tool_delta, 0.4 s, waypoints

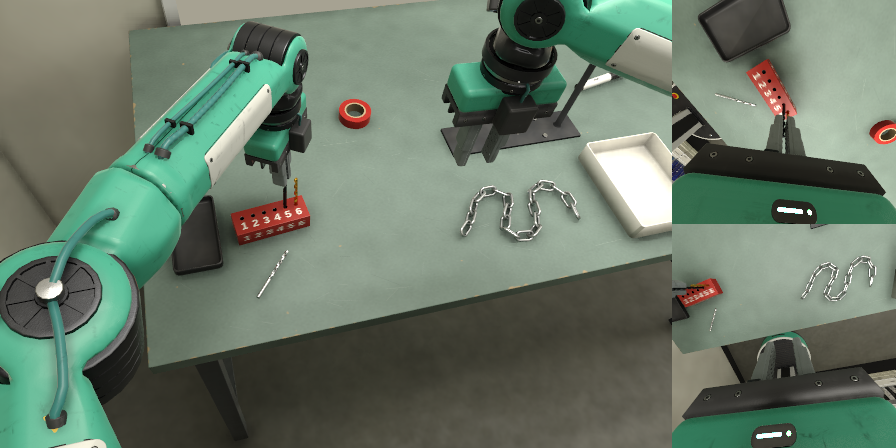R 199 458 412, 0 100 0, 98 0 20, 26. L -43 602 481, 5 100 -2, 32 0 95, 5. Camera 715, 5 83 55, 100 -6 0

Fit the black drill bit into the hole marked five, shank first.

R501499501 L501500510500499500495
